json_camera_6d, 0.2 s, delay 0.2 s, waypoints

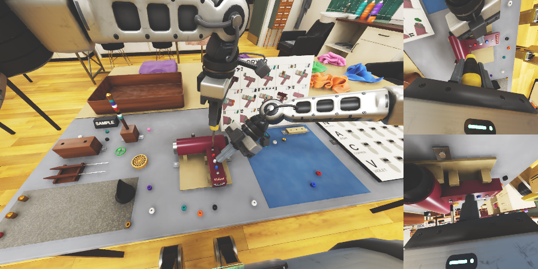R 62 79 448, -65 68 34, 38 68 -63, 0. L 36 -47 370, -1 68 73, -32 69 -65, 29. Base. Head -8 47. Camera 455, 0 -68 -73
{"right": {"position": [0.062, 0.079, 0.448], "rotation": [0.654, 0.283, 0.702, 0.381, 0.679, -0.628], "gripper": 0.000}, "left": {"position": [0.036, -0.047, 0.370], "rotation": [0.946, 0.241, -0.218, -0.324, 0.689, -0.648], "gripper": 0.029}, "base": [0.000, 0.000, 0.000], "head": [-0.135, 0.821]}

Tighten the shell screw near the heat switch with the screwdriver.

{"right": {"position": [0.062, 0.081, 0.449], "rotation": [0.652, 0.284, 0.703, 0.383, 0.677, -0.629], "gripper": 0.000}, "left": {"position": [0.039, -0.047, 0.369], "rotation": [0.797, -0.442, 0.413, 0.605, 0.580, -0.546], "gripper": 0.020}, "base": [0.000, 0.000, 0.000], "head": [-0.150, 0.821]}
